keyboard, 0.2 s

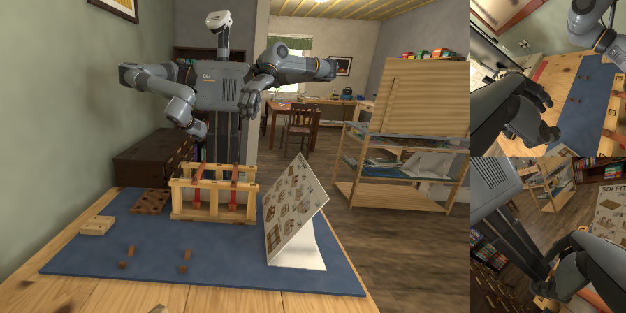R -168 256 960, -40 59 70, 92 21 34, 17, tips 17 23 123, 26 69 125, 6 44 75, -13 40 67. L 58 131 789, 0 100 -1, 65 1 76, 36, tips 17 -21 124, 26 -73 125, 6 -73 125, -15 -73 121. Base. Camera 1322, 2 34 94, 100 -5 0

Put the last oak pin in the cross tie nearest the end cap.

esc
